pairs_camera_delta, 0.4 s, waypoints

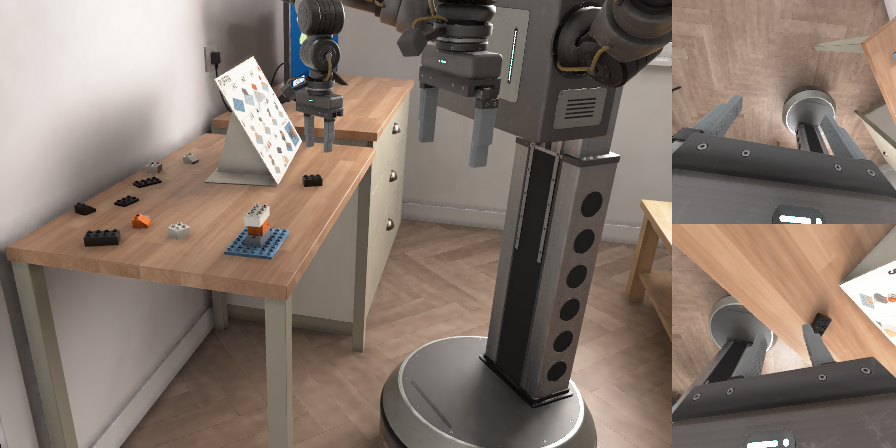R -41 -189 1400, -2 92 40, -72 -29 63, 50. L 150 -104 774, -2 92 39, -40 -37 84, 110. Base. Camera 516, 2 -92 -40

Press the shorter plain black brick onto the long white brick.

R: position x=-10 y=+18 z=+89 rotation rx=-0.6 ry=+23.6 rz=+10.0 | L: position x=-1 y=+1 z=-1 rotation rx=+0.1 ry=+0.0 rz=+0.0 | base forward=+0 left=+0 turn_left=+0.0
